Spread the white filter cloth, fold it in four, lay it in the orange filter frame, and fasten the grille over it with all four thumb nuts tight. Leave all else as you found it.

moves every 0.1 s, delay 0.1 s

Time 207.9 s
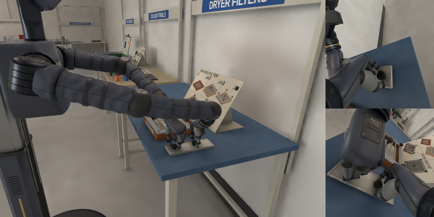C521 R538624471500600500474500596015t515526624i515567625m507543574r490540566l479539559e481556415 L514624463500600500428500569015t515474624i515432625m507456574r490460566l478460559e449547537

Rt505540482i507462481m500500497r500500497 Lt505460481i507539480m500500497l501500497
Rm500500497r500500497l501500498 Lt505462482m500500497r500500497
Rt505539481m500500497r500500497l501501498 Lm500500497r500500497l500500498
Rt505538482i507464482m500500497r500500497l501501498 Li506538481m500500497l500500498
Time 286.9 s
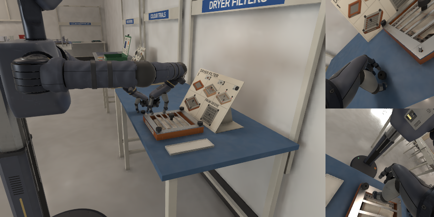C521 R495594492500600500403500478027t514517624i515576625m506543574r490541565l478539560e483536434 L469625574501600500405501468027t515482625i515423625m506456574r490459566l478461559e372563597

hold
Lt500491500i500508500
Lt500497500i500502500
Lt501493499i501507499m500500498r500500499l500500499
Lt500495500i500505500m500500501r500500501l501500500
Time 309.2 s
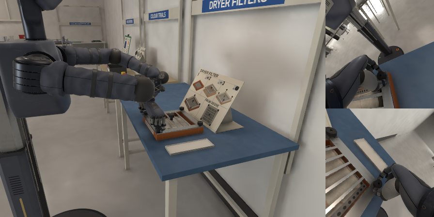C521 R496615488500600500561500421015t516526624i519567625m507545563r490543556l478541551e482549431 L477615542500600500584500555015t516474624i515433625m507455563r490457556l478458551e431539574

R500500500500466500500t499497500i501503500 L499500500500466500500t500503500i500497500e481498520
R499499499500456500500t500494500i499506500m500499504r500499502l500499502e508480471 L499500500500456499500t500504500i500495500m500501504r500501502l500501501
R499499499500451500500t500496500i497505500m500498507r500498506l501498505 L499499501500451499500i500496500m500502507r500502506l501502505
R499500500500451500500i496502500m500499509r500499504l500499504 L499499500500450500500t499502500m500502507r500501504l500501504
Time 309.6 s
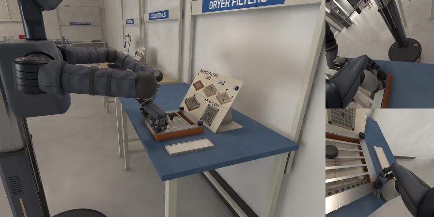C521 R496615489500600500594500466021t515522624i519572625m507544565r490543557l478541552e484544423 L477615543500600501542499591020t516478624i515429625m507456565r490457557l478459552e423539582

R499500500501451500500r500498506e502483461 L500500500499450500500m500500506r500503504l501502504e463492525
R500500499501451500500m500501504r500499505l500500502 L501500500499450499500m500499505r500502504l501502503
R500499499500455500500m500500502 L500499500500455499500
R500499499500461500500m500500502 L499499499500461499500l500500502
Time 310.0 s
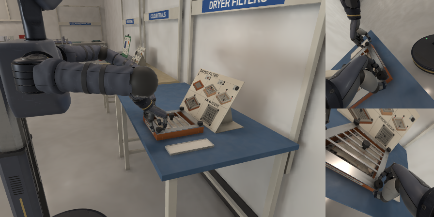C521 R496615489500600499592500539023t515520624i515572625m507544573r490540564l478540556e485537407 L477615543499600501468499595022t515479624i515427625m507456573r490461563l479462557e407536593

R501500500501466500500r500500501l500500502e498485480 L500500500500465499500r500500502e491472503
R502500500501474501500 L500500500500474499500
R502499500501483501500 L500499499500483500500r500499501l500500501
R501500500501488500500l501500501 L500500499499487500500r500499501
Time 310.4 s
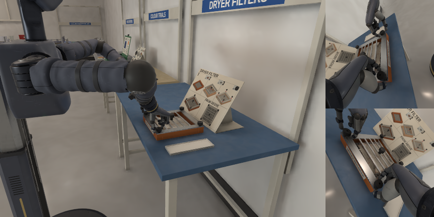C521 R496615489500600500564500576023t515520624i515572625m507543574r490540566l478540558e484531398 L477615543500600501429500571022t515479624i515427625m507456574r490461565l479461559e403526595

R500500500500489500500 L500500500500488500500
R500500500500488501500 L500500501501488500500e513474489
R500500500500488501500 L499500500500488500500
R500500500500489500500 L499500499499489500500
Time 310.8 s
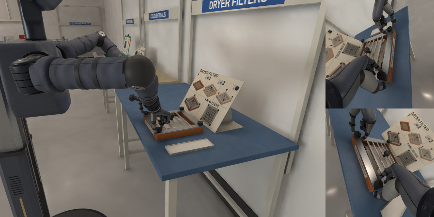C521 R496615489500600500549500587023t515520624i515572625m507543574r490540566l479540559e484528397 L477615543500600501417500556022t515479624i515427625m507456574r490460566l478461559e406516591

R500500500500489500500 L500500500500488500500e489516509
R500500500500489500500 L500500501500488500500
R500500500500489500500e499480511 L500500501500489500500
R499500500500489500500 L500500500500489500500
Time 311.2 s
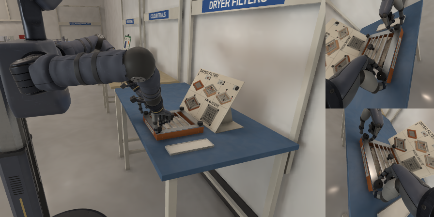C521 R496615488500600500536500593023t515520624i515572625m507543574r490540566l479540559e483522399 L476615543500600500410500543022t515479624i515427625m507456574r490460566l478461559e404520594

R499500500500489500500e498477521 L500499500500489500500
R500499500500489500500e497478521 L500499500500489500500
R501499501500490500500 L500500500500489500500
R501500501500490500500 L500501500500489500500
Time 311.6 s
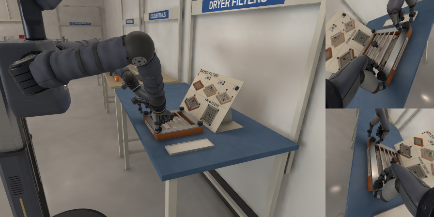C521 R496615489501600500517500599023t515520624i515572625m507543574r490540566l479540559e483513407 L476615543500600500403500525022t515479624i515427625m507456574r490460566l478461559e401526596

R500501498500489500500 L500500499500490500500e497512502
R501500497500489500500e501531478 L501499499501490500500
R500500500500486500500 L500500500501486500500
R499500501500477500500 L499500500500477500500
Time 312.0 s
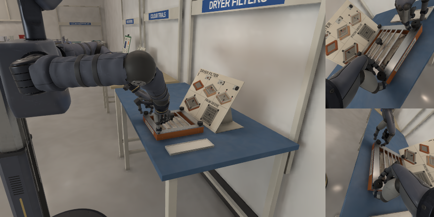C521 R496615488500600500501500600023t515520624i515572625m507543574r490540566l479540559e484525399 L477615543500600501400500508022t515479624i515427625m507456574r490460566l478461559e400531596

R500499500500469500500e497553492 L500500500500470499500
R501500499500464500500e497550504 L501500500500464500500
R502501497500457500500l500499501 L501500499500457500500
R500500500500452500500 L500501499500452500500e536513478
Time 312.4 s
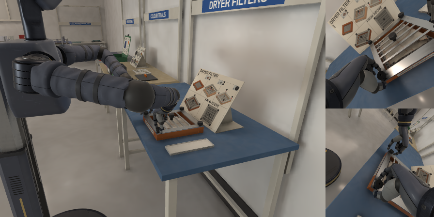C521 R496615488500600500453500588023t515520624i515572625m507543574r490540566l479540559e483544396 L477615543500600500409500459022t515479624i515427625m507456574r490460566l478461559e406536594

R499500502500450500500 L499501500500451500500
R499499502500450500500 L500500500500451501500e536508473
R500499501499450499500e498497553 L500501500500450501500
R501499500499453499500 L500499499501453501500
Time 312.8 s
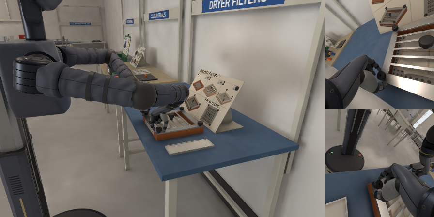C521 R496615488499600501405499532023t515520624i515572625m507543574r490540566l479539560e484550415 L477615543501600499461500408022t515479624i515427625m507456574r490460566l478461559e420541584

R500499501499460499500e494491541 L499500499501461501500
R500500501499472499500 L499501499500473501500
R501499501499486499500 L500500499500487501500
L500499500500496500500
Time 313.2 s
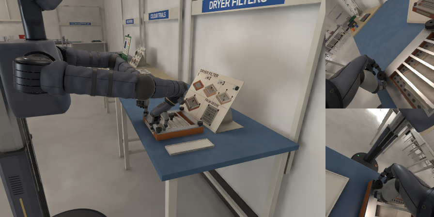C521 R496615489499600501402499481023t515520624i515572625m507543574r490540566l479539560e482547432 L476615543500600500511500401022t515479624i515427625m507456574r490460566l478461559e428547575

L500500499
hold
Rt500505500i499495500 L500500500500501500500t500495500i500505500
R500500500500501499500 L500500501500502500500
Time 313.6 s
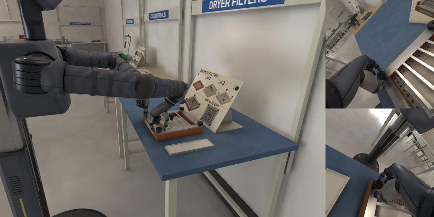C521 R496615488500600500402500480022t515521624i515572625m507543574r490540566l479539560e482547433 L477615542500600500513500401022t515479624i515427625m507456574r490460566l478461559e429547574

R500500500500502499500i500495500 L500500500500502500500t500495500i500505500
R500499500500502500500t500504500i500495500 L500499499500502500500t500496500i500505500
R500500500500502500500t500504500i500499500 L500499500500502500500t500498500i500502500
R500500500500502500500t501504499i501494499 L500500500500502500500t501488497i502513497m500500499r500500499l500499499
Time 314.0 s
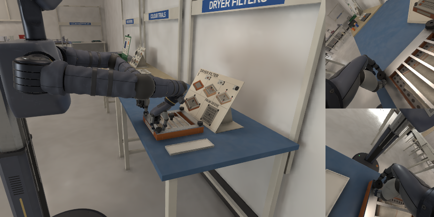C521 R496615489500600500402500482016t515525624i515568626m507543574r490540566l479539560e482547433 L477615543500600500510500400015t515474625i515432626m507456574r490460566l478461559e428547575

R499500500500507500500t502520494i503479493m500500498r500500498l500501498 L500500500500506500500t503472490i505528489m500500497r500500497l501499498
R499500499500517500500t504533487i506466485m500500497r500500497l501500497e504499484 L500500500500517500500t504464484i507535483l501499497e495491507
R500500499500529500500t504534486i506466484m500500497l501500497 L500499500500529500500t503467486i505533485m500500497r500500497
R500500499500540500500t505534486i506467485m500500497r500500497l501501497 L500499500500540500500t504466486m500500497r500500497l500500498
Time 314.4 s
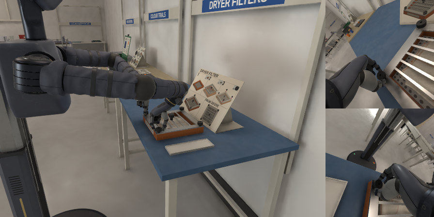C521 R496615489501600500400501501012t513527624i515565625m507543572r490540564l479539558e483547429 L477615543500600500491500400011t515472624i516435625m507456571r490460563l479460557e427545576

R500499498500547500500t506532487i505469486m500500497r500500497l501500497e505499451 L500499500500547500500t504468487i506531487m500500497r500500497l500500498e475484523
R500499498501550500500t507530489i505471488m500500497l500500498 L500499500500549500500t504471489i505528489m500500497r500500497l500500498
R500500499501550500500t508526491i503473490m500500497r500500497l500500498e499494449 L499499500500549500500t503474491i504524491m500500497r500500497l500499498e466485525
R500500499501550500500t509523493i503476492m500500497l500500498 L499499500500550499500t503478493i504521493m500500497l500499498
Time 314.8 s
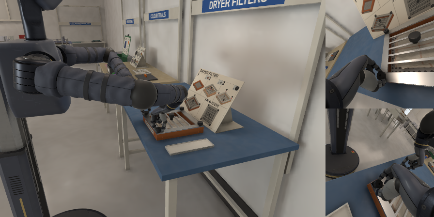C521 R496615489501600500425501566012t512528624i515565625m507544568r490540561l479539555e484547410 L477615543499600500428500430012t515472624i515434625m507456567r490460560l479460554e417539586

R500499499501547500500t507520494i503480493m500500497r500501497l500501498e497484464 L500500500499547499500t501481494i503519494m500500497r500499497l500499498e466487520
R499500499501539500500t505516496i502483495m500500497l500501498e499477479 L500499500499538500500t501483495i503517495m500500497l500499498
R499500499500532500500t504513497i501486496 L500499500500531500500m500499498l500499498
R499500499500529500500t504512497i502488497m500501498r500501499l500501499 L500500500500529499500t501484495i503516495r499499499
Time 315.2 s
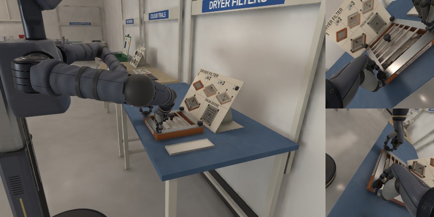C521 R496615489500600500480500598013t514527624i515566625m507544565r490541558l479540552e483540395 L477615543500600501401500488012t516472624i515434625m507456564r490459557l478459552e404533594

R499500499501527500500t504511497i502488497l500501499e500470502 L499500500499526500500t501483495i502517495
R498500498501524500500t503513497i502487496r499501499e500480501 L499500499499523500500t502481494i503519494r499498499
R498500499500522500500t503516496i502484495r499501499e499501495 L500500499500523500500t502479493i504522492
R498500499500522500500t504519495i503480494e499516492 L499500499500523500500
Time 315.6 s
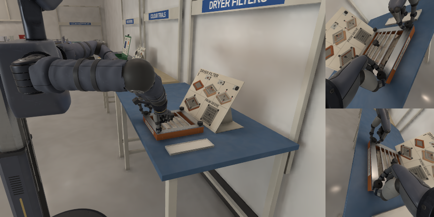C521 R496615489500600500519500598014t514527624i515566626m507545563r490542557l478541551e483530395 L477615543500600500404500527012t515472624i515434625m507455563r490458556l478458551e400528596

R499500499500521500500t504520494i503479493r500501499 L499500498500520500500t502478493e515469489
R499500499500517500500t505521494i504478493 L499499498500516501500t503476492i503525491e518469486
R498500500500514500500t505519494i504479493 L499499499500514501500t504474490i503526490e516479487
R498500500500513500500i503480493 L500499500500513500500t505474491
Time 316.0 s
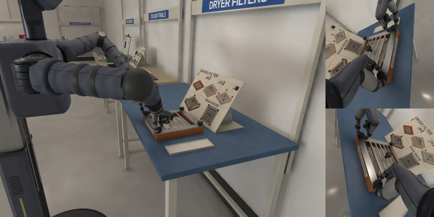C521 R496615488500600500546500589013t514527624i515566626m507545563r490543556l478541551e483535392 L477615543500600500415500553012t514472624i515434625m507455563r490457556l478458551e406517592

R498500500500513499500 L500499500500512499500t504475491i504524491e493514507
R498500500499513499500 L499499499500513500500t502476492i504522492
R498499501500513500500 L499499499500513500500t502478493i504521493
R499499501500513500500t503520493i504477492 L499500500500514500500t501480494i503519494
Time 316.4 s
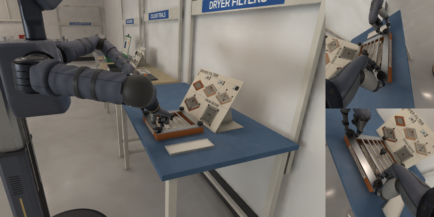C521 R496615488500600500563500578013t515527624i515566625m507545563r490543556l478541551e482539392 L477615543500600500427500568012t516472624i515434625m507455563r490457556l478458551e405520593

R498499500500520500500t503522493 L499500500500521500500t501481494
R498500500500530500500t503523493i504476492 L499499500500531500500i502518494
R498500501499537500500i504475491e503513526 L499499500500537500500t501482495i503517495
R499499501499543500500t504522493i504476491 L499500500500543500500
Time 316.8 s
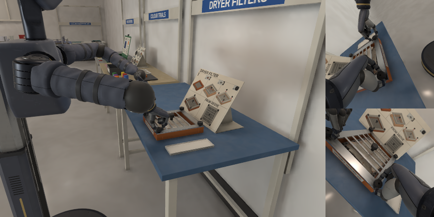C521 R496615488500600501587500550013t515528624i515566625m507545563r490543556l478541551e483545396 L477615543500600501457499590012t516472624i515434625m507455563r490457556l478458551e403532595

R499500501500548500500t504521493i504478492e501515541 L500500500500548500500t501481494i503519494e532512483
R499500501500550499500t504520494i503479493 L499500500500549500500
R499499501499550500500t504519494i503480493 L499500500500549500500e537504474
R499500501499550500500i503481494e495509543 L500500500500550500500
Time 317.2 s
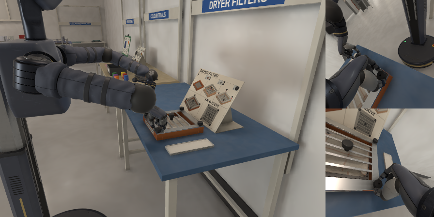C521 R496615488500600501598500480013t515527624i515565625m507545563r490543556l478541551e483551412 L477615543501600500527500596013t515472624i515434625m507455563r490457556l478458551e415539588

R499500501499548500500e497491543 L500499499501548500500
R499499501499540500500e498485534 L499499499502541500500
R500499501499530500500t504521494i504478493e498487524 L500499500502531501500
R500499501499517500500 L500499500501516501500
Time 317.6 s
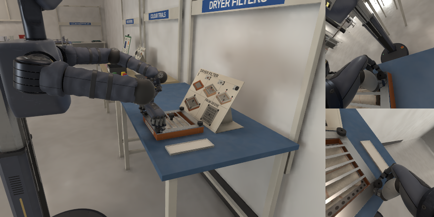C521 R496615488500600500566500425013t515527624i515566625m507545563r490543556l478541551e482550428 L477615543501600499581500559013t516473624i515435625m507455563r490457556l478458551e428539576

L499499500501505500500
hold
Rt504520494i502480493
Rt503514497i501486496 Lt500486496i502512496
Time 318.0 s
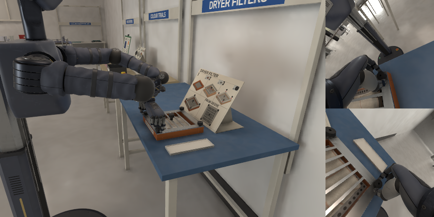C521 R496615488500600500558500419013t514527624i516566626m507545563r490543556l478541551e482549432 L477615543500600500586500552013t516473624i515435625m507455563r490457556l478458551e431539573

R500499500501499500500t501504499i501496499 L500499500500499500500t500496499i501504499
R500499500501495500500t500499500i501501500 L500499500500495500500t500501500i500499500
R500500500500485499500t500498500i501502500 L499499500501485500500t500502500i500498500
R500500500500473499500t500497500i501503500 L499500500501473500500t500503500i500497500
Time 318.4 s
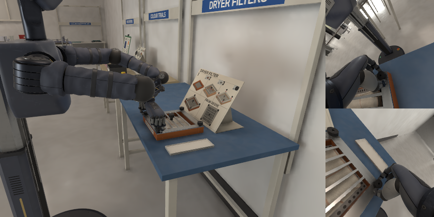C521 R496615488500600501563501423016t515525624i515568626m507545563r490543556l478541551e482549431 L477615542500600500582500557015t516474624i515433625m507455563r490457556l478458551e431539574

R500499500500462500500t500496500i501504500m500500501r500500501e507483478 L499500501500462499500t500504500i500496500m500500501e475499524
R500499500500454500500t500496500i499505500m500499505r500499502l501498503 L500500501500454499500t500505500i500496500m500501505r500501502l500501501
R499500500500451500500i499503500m500498507r500498506l501498505e506481466 L500499501499450499500t500503500i500497500m500502507r500502506l501502505e464495529
R499500499500450500500m500499507r500499504l500499504 L499500500499450500500t499501500i500498500m499502508r500501505l500502504
